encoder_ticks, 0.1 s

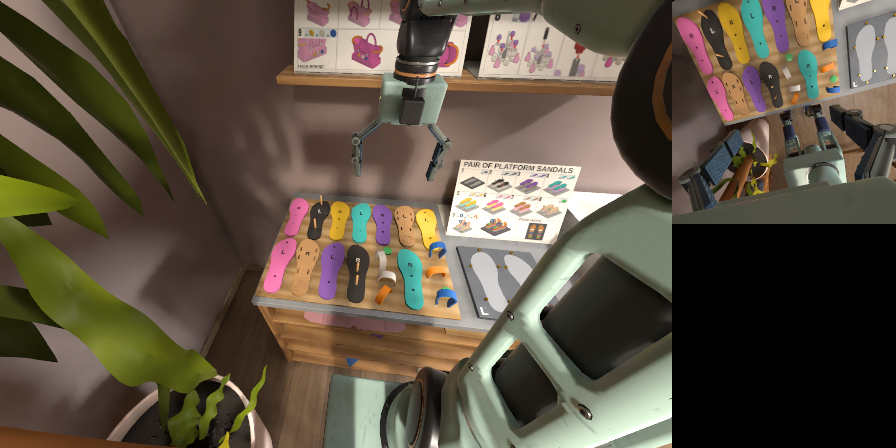R joints 14 3 26 92 -1 86 11, 427 71 436, 0 0 -100, 0 -100 0, 138. Torso joints 377. Base. Camera 0 144 714, 69 8 -72, 12 -99 0
2210,2082,2339,3092,2033,3022,2179,138,377,0,0,2048

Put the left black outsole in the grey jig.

2204,2090,2342,3100,2030,3006,2187,98,377,0,0,2048
